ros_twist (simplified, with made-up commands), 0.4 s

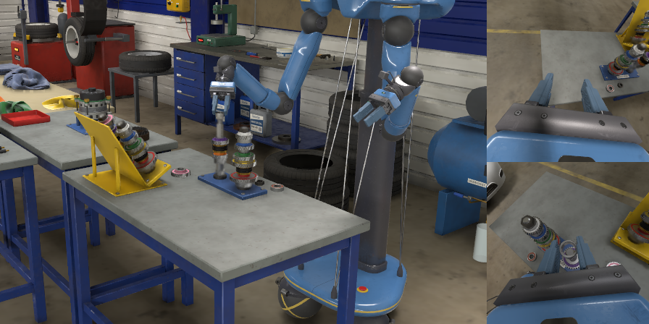R 600 -185 285, 54 51 -67, 69 -73 0, 34. L 427 366 332, 77 -24 -59, -29 -96 0, 55. Base. Camera 2038 1685 815, -61 -73 -30, -77 64 1

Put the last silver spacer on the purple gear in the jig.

right_twist: {linear: {x: -0.001, y: -0.003, z: -0.045}, angular: {x: 0.00, y: 0.00, z: 0.00}}
right_gripper: {position: 0.000}
left_twist: {linear: {x: 0.000, y: 0.000, z: 0.000}, angular: {x: 0.00, y: 0.00, z: 0.00}}
left_gripper: {position: 0.055}
cmd_vel: {linear: {x: 0.000, y: 0.000}, angular: {z: 0.000}}
